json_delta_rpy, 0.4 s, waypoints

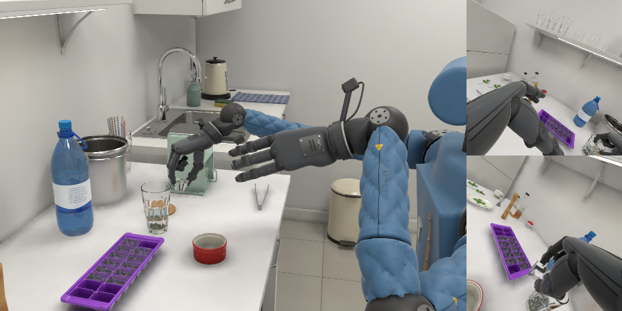R 764 -79 188, 24 16 -96, 81 52 28, 13, tips 17 26 123, 25 67 125, 6 44 75, -13 40 67. L 504 227 384, 61 -62 -49, -73 -69 -3, 96, tips 17 13 122, 29 -106 124, 6 -107 125, -18 -107 121. Camera 401 1043 670, 18 -93 -33, -98 -20 1

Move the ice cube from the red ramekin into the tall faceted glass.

{"right": {"position": {"x": 44.6, "y": -26.5, "z": 3.9}, "rotation": {"roll": 3.1, "pitch": -3.6, "yaw": -15.2}, "grip": 0.12, "thumb": {"thumb_x": 0.1, "thumb_y": 1.0, "thumb_z": -0.3}, "index": {"index_x": 0.0, "index_y": -0.8, "index_z": -0.1}, "middle": {"middle_x": 0.0, "middle_y": 0.3, "middle_z": -0.3}, "ring": {"ring_x": 0.0, "ring_y": 0.0, "ring_z": 0.1}}, "left": {"position": {"x": 0.0, "y": 0.2, "z": 0.0}, "rotation": {"roll": 0.0, "pitch": -0.1, "yaw": 0.0}}}
